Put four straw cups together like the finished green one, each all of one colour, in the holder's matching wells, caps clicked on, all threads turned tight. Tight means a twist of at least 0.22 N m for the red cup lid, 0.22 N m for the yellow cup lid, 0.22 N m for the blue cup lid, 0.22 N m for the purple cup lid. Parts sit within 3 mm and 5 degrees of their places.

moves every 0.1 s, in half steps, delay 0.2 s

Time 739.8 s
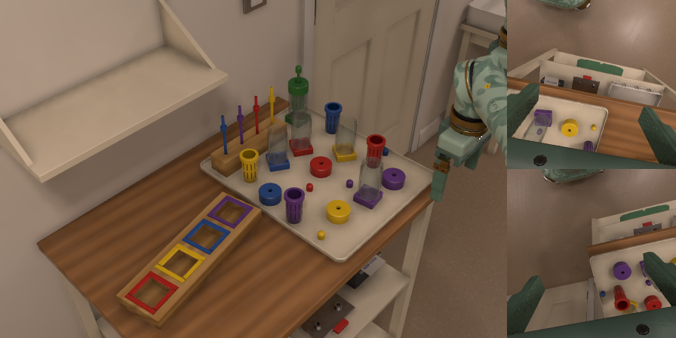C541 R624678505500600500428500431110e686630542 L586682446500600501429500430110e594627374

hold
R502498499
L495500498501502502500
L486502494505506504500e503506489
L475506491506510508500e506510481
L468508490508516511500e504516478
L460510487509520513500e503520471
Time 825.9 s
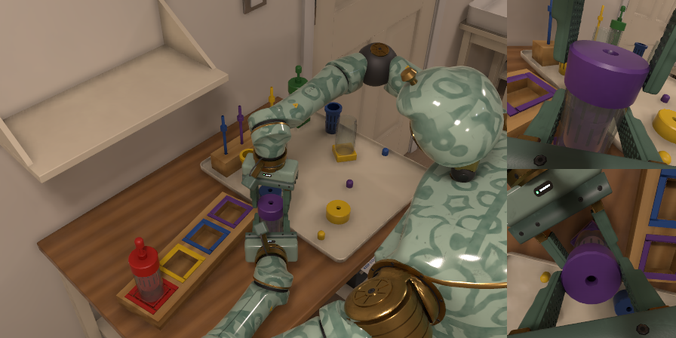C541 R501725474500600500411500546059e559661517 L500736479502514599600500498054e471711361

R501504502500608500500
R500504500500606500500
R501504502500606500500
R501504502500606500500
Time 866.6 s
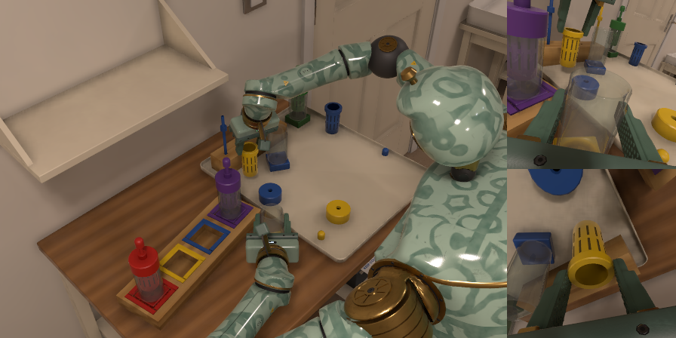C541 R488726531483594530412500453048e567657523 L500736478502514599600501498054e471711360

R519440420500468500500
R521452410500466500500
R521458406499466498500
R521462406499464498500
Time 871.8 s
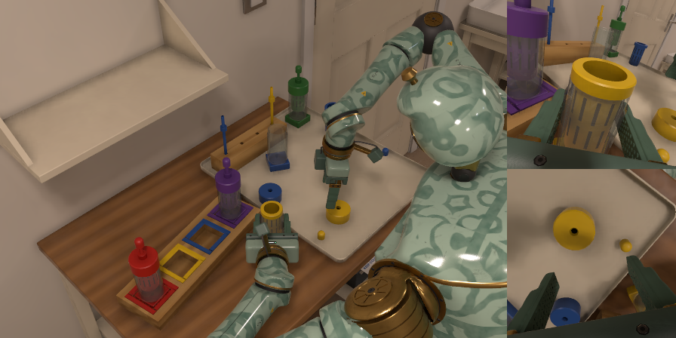C541 R539736494495600501503501400076e594655536 L500736478501514599600501498054e471711360

R508520503
R503504501
hold
hold
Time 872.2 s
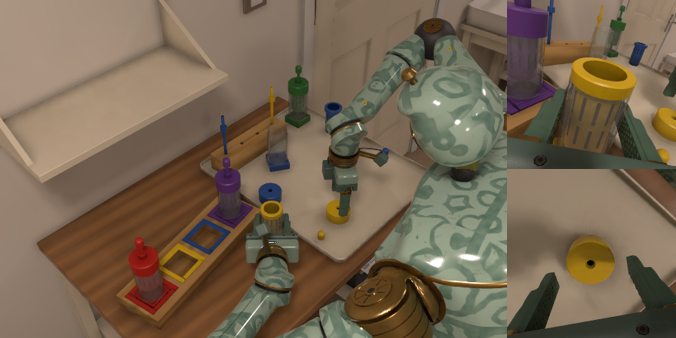C541 R543744496500600499508499400076e594658537 L500736478501514599600501498054e471711360

R500518500
R498536501
R498540501501500502500
R500532500
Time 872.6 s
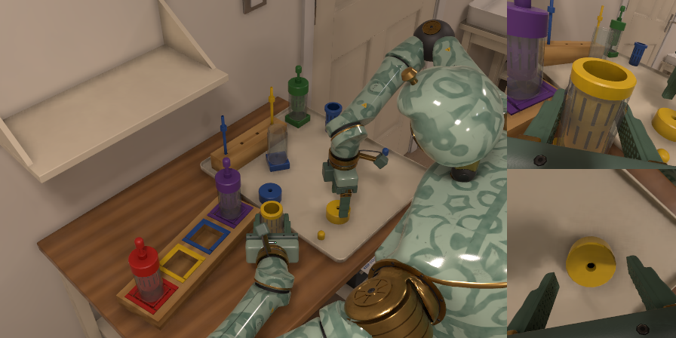C541 R542748497500600500508500400076e593660537 L500736478501514599600501498054e471711360

R500522500
R500512500
R500504500
hold
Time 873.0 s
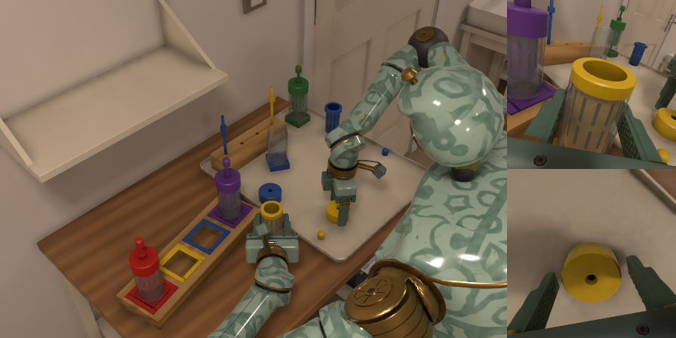C541 R542753497500600500508500400076e591663537 L500736478501514599600501498054e471711360

hold
R500500500500500500460
R500500500500500500460
R502500499500500500460
R502500499500500500490
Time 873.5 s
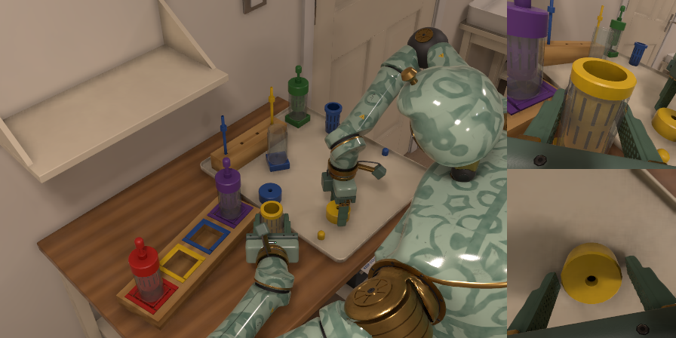C541 R542753497499600500508500400059e591664537 L500736478501514599600501498054e471711360

R500482500500500500490
R499450498500500500490
R493422495
R483406489
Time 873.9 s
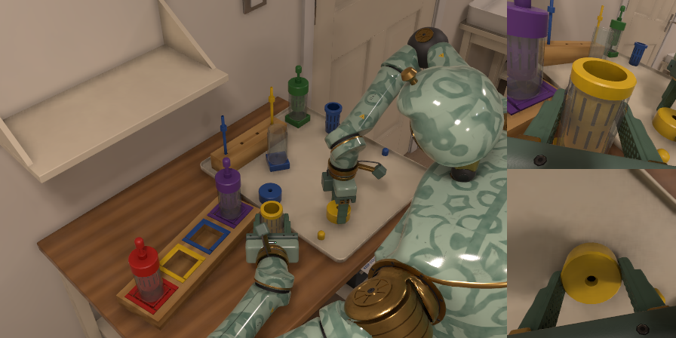C541 R542750497499600500508500400059e593661537 L500736478502514599600501498054e471711360

R467404481502502499500
R451412471
R438424463499502498500
R425440456
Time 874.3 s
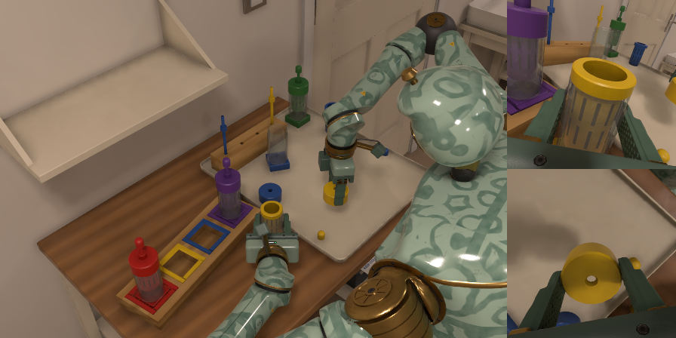C541 R537731494499600501507501400059e590650533 L500736478501514599600501498054e471711360

R416452451
R411462450501502502500
R411472450
R411482450
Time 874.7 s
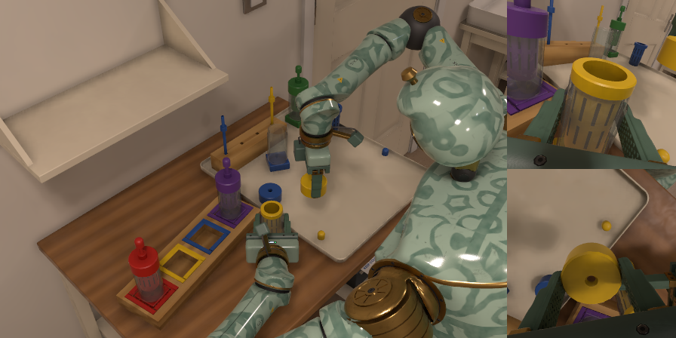C541 R523720486501600500506500400059e579645526 L500736478501514599600501498054e471711360

R424500458499502503500
R449522470
R472528485
R491518496
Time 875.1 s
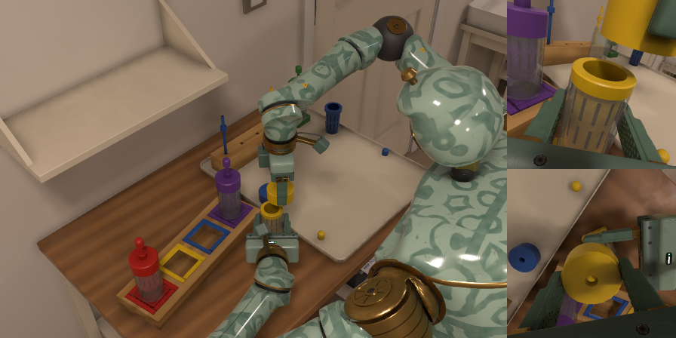C541 R504716475501600501505501400059e563645514 L500735478502514599600501498054e471711360

hold
hold
R500498500
R500500500
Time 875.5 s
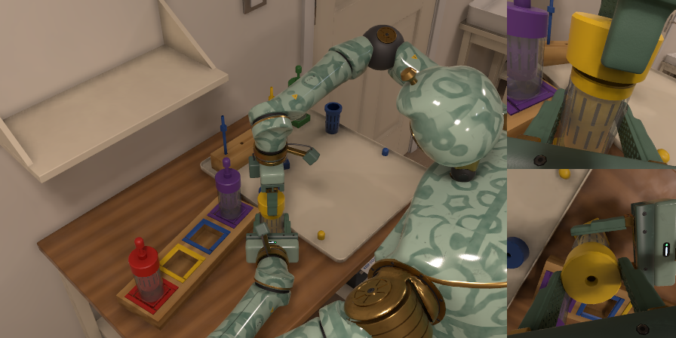C541 R501720473499600500505500400059e560648512 L500736478502514599600501498054e471711360

R502504499
R502510499
R502514499
R502516499
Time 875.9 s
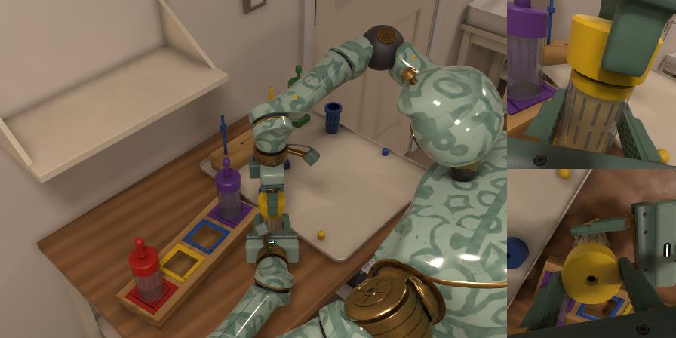C541 R501721473499600500505501400059e559649512 L500736478502514599600501498054e471711360

R501514502
R501512502
R500510500
R502508499500524500500
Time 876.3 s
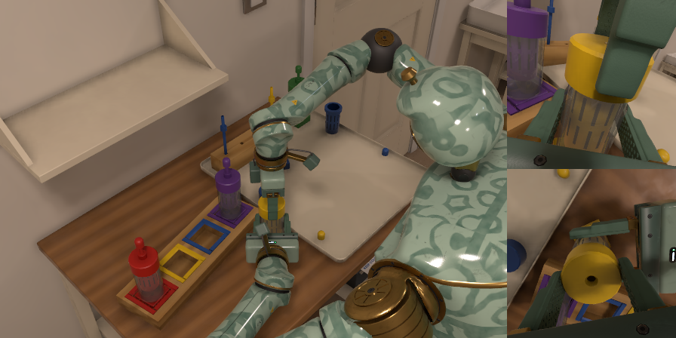C541 R501724473499600500505501400059e559650513 L500736478502514599600501498054e471711360

R502502499500566500500
R502502499500596500500
R500504500499606498500
R502504499499608498500
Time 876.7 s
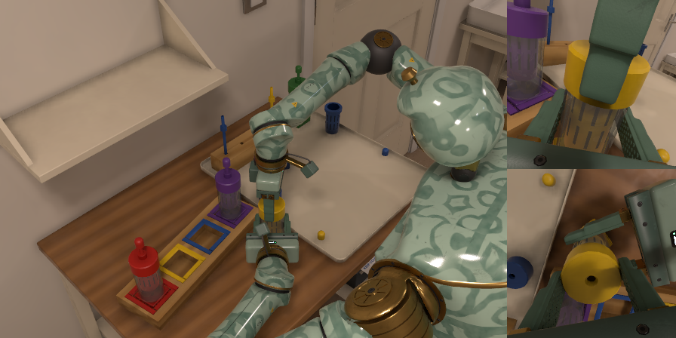C541 R501725473499600501464501407059e559651513 L500736478502514599600501498054e471711360

R502504499500608500500
R502504499498608501500
R502504499498608501500
R501504497498608501500
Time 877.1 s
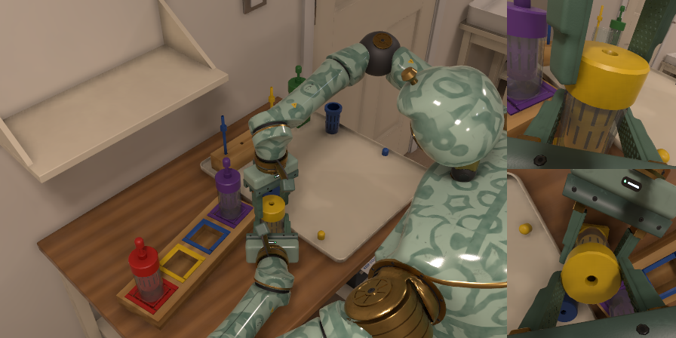C541 R501725474500600501408500461059e559652513 L500736478502514599600501498054e471711360

R499504498498608501500
R499504498498608501500
R499504498498608501500
R501504497498608501500
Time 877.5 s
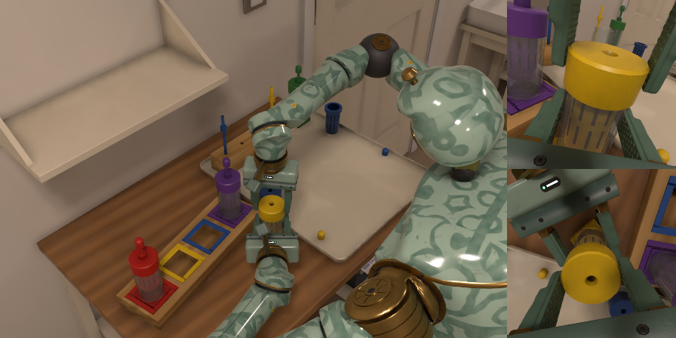C541 R501725473501600501408500539059e558654513 L500736478502514599600501498054e471711360

R500504500498608501500
R500504500498608501500
R499504498498608501500
R499504498498608501500
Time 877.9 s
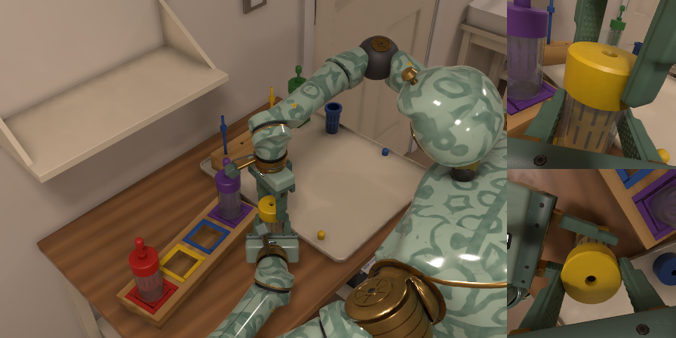C541 R501725473501600500463500593059e558656515 L500736478502514599600501498054e471711360

R499504498498608501500
R499504498498608501500
R500504500498608501500
R500504500498608501500
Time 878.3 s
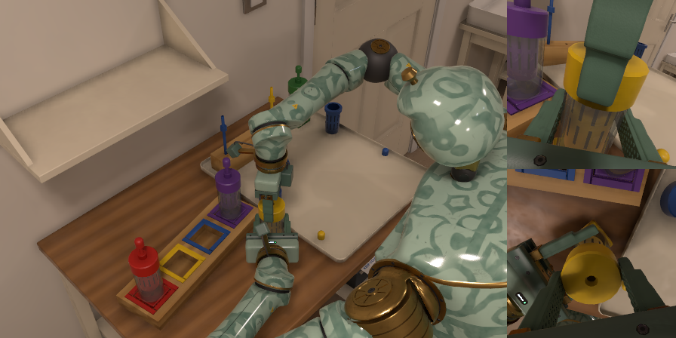C541 R501725473500600500541500591059e558658515 L500736478502514599600501498054e471711360

R500504500498608501500
R499504498498608501500
R500504500498608501500
R500504500498608501500
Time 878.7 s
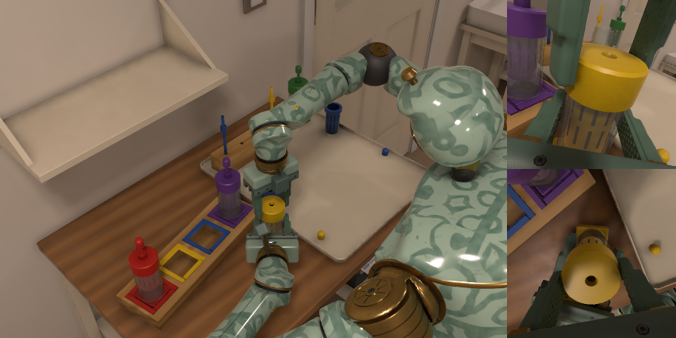C541 R501725473500600500594500534059e558661516 L500736478502514599600501498054e471711360

R500504500499608503500
R500504500499608503500
R500504500498608501500
R500504500498608501500
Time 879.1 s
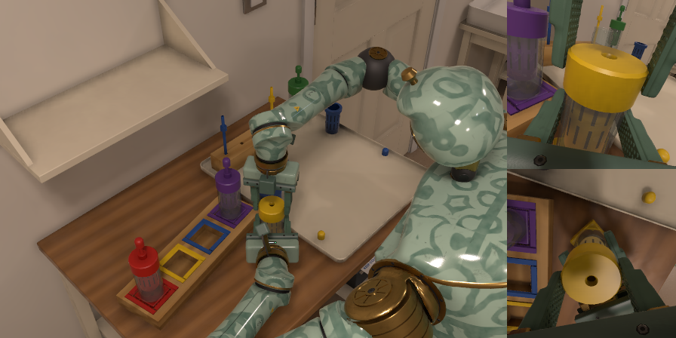C541 R501726473500600500590500457059e558664517 L500736478502514599600501498054e471711360

R500504500501608502500
R500504500501586502500
R500504500500542500500
hold
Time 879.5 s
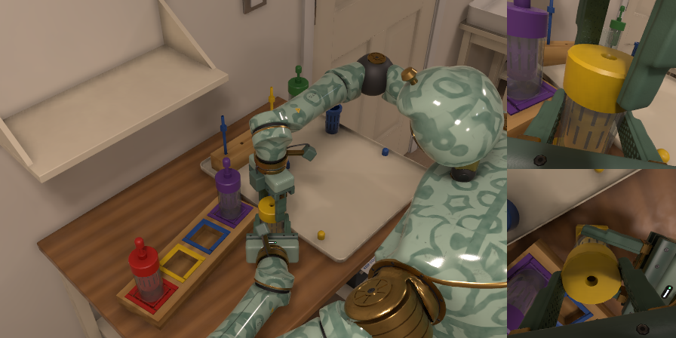C541 R501726473500600501537501407059e558668517 L500735478502514599600501498054e471711360

hold
R500500500
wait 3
R500500500500500500510
hold
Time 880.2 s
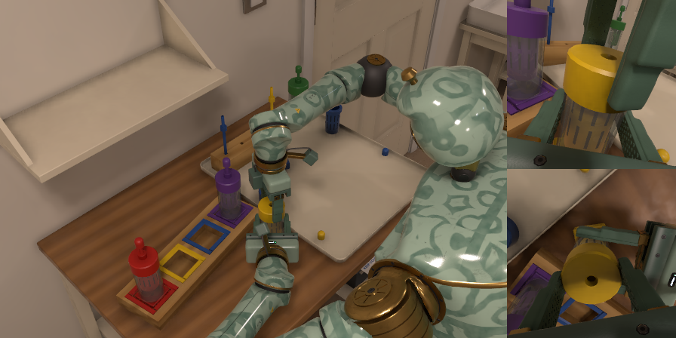C541 R501726473500600500533500406059e558668517 L500736478502514599600501498054e471711360

hold
hold
R502498499500498500500
R502500499501462502500
R500502500501418502500
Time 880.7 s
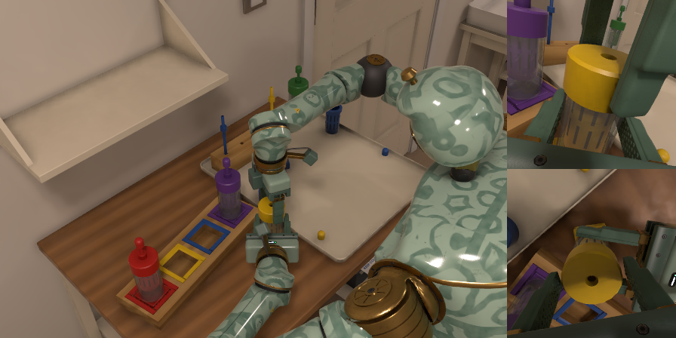C541 R501726473500600500533500406069e558668517 L500736478502514599600501498054e471711360

R500502500500392500500
R502500499500388500500
R502500499500386500500
R500498500501386502500
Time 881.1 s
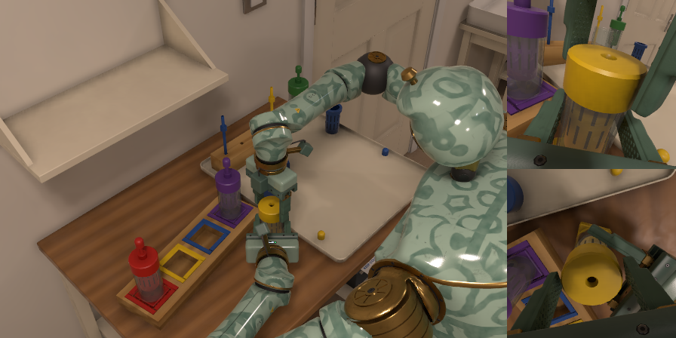C541 R501726473500600500581500442069e558665517 L500736478502514599600501498054e471711360

R500500500501388502500
R500498500500388500500
R502498499502386499500
R502500499501386502500
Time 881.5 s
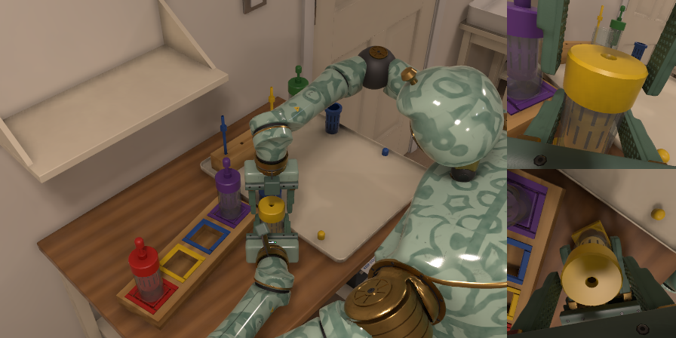C541 R501726473500600499598501522069e559661516 L500736478502514599600501498054e471711360

R500500500500388500500
R500500500500388500500
R500498500501386502500
R502498499501386502500
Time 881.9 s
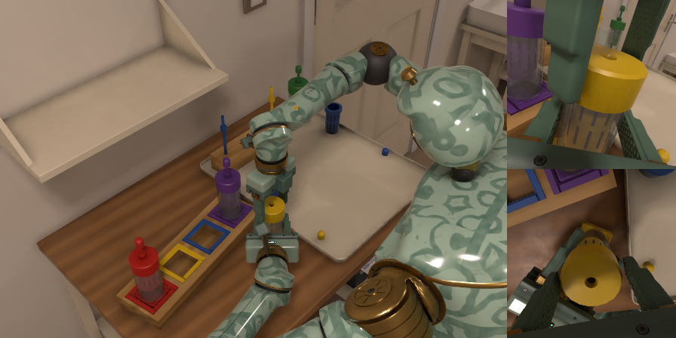C541 R501726473500600499548500588069e558659515 L500736478502514599600501498054e471711360

R502498499500386500500
R500500500500386500500
R500500500500388500500
R502498499500388500500
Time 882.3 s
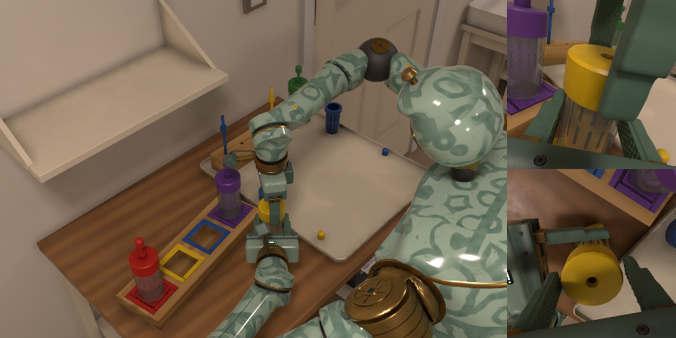C541 R501726473501600499466501594069e558656515 L500736478502514599600501498054e471711360

R500498500501386502500
R500500500501386502500
R502500499502388499500
R502498499502388499500
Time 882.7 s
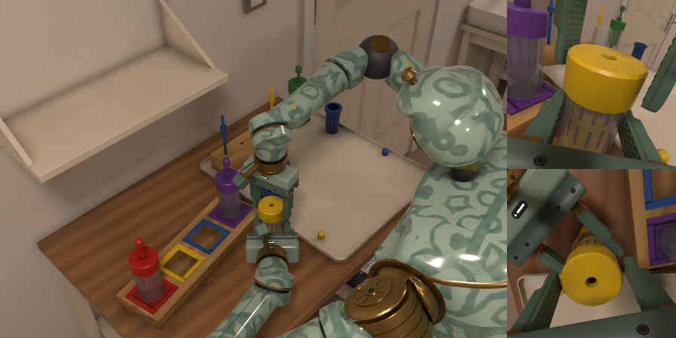C541 R501726473500600500407500537069e558654514 L500736478502514599600501498054e471711360

R500498500500386500500
R500500500500386500500
R500500500500386500500
R500498500500388500500
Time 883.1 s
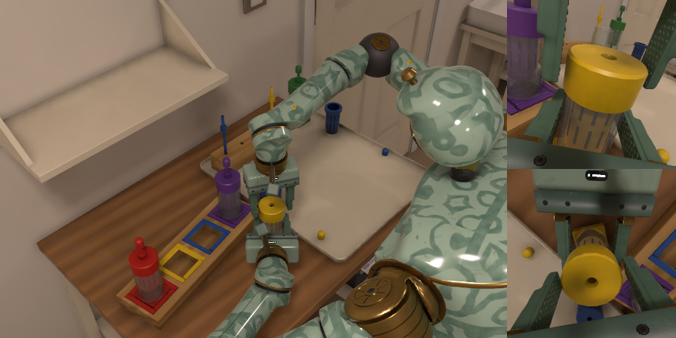C541 R501726473500600500411500455069e558653513 L500736478502514599600501498054e471711360

R500498500500388500500
R500500500501390502500
R502500499503414501500
R503500501502446499486
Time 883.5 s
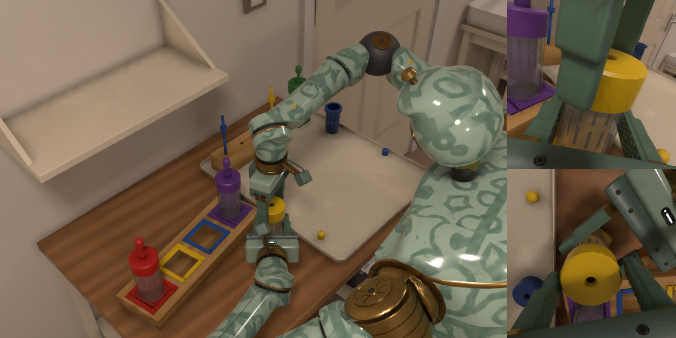C541 R501726473500600500474500403069e559652513 L500736478502514599600501498054e471711360

R500500500500474500500
hold
hold
R500498500500500500500
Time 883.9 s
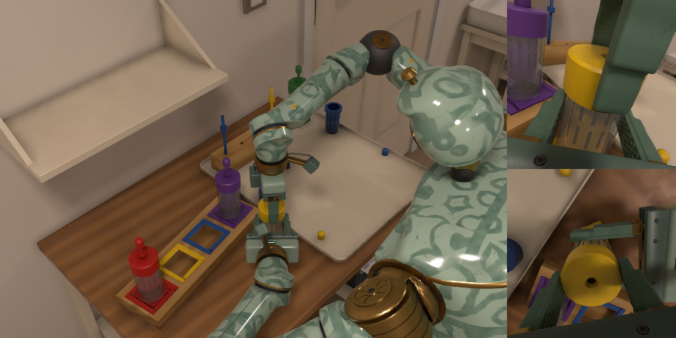C541 R501726473500600500510500400058e559651513 L500736478501514599600501498054e471711360

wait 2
R500498500500544500500
R500500500500586500500
R502500499500602500500
R502500499498604501500
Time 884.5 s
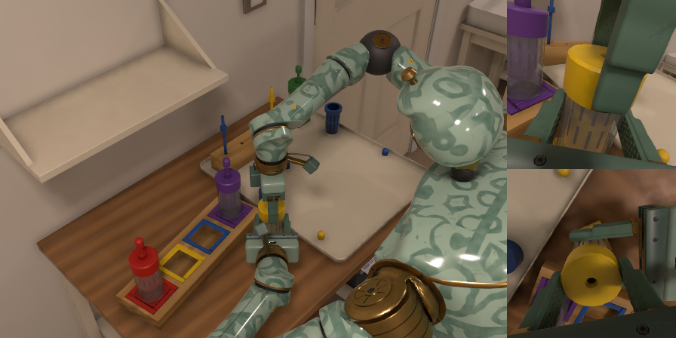C541 R501726473500600501488501401058e558651512 L500735478502514599600500498054e471711360

R500498500498604501500
R500498500498604501500
R500498500498604501500
R500498500498604501500
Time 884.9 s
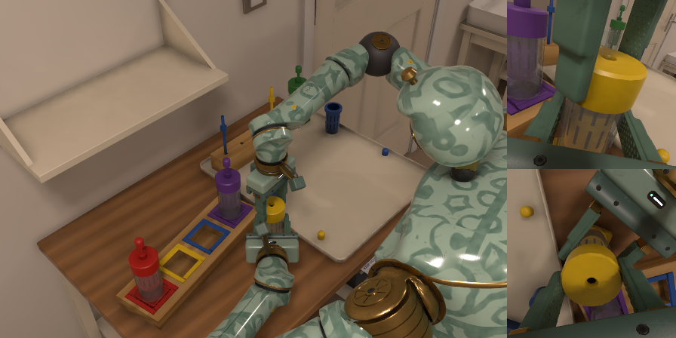C541 R501727473500600501422501437058e558653513 L500736478502514599600501498054e471711360

R500498500498604501500
R501498497498604501500
R502498499498604501500
R502498499500604500500
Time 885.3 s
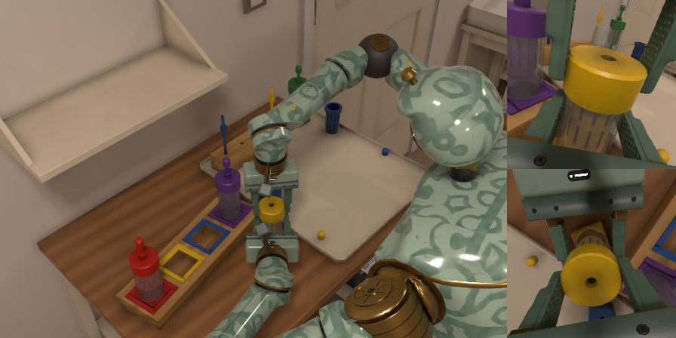C541 R501727473501600500400501510059e558654513 L500736478502514599600501498054e471711360

R500498500500604500500
R499498498500604500500
R500498500500604500500
R502498499498604501500
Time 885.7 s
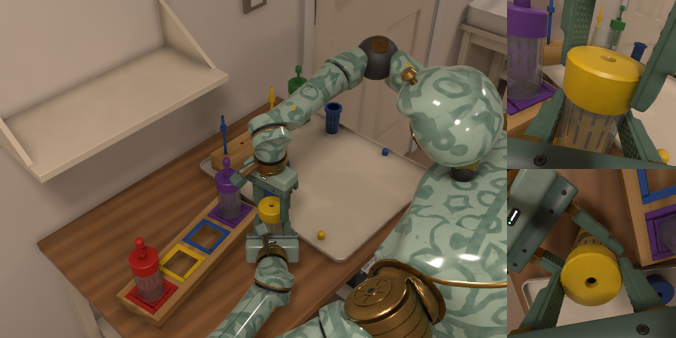C541 R501727473501600500436501577059e558656514 L500735478502514599600500498054e471711360

R502498499498604501500
R502498499500604500500
R501498497500606500500
R499498498498604501500
